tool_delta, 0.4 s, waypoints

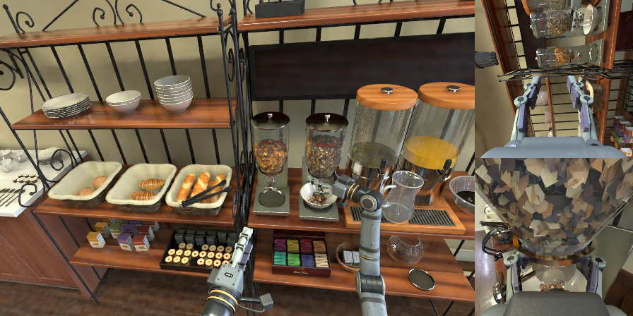R 264 687 871, -69 -3 73, 73 0 69, 71. L -25 553 443, 34 0 94, -7 100 2, 51. Camera 1797, -5 55 83, 100 9 0

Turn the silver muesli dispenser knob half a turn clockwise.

R502500500500499500523 L501500498500499500500
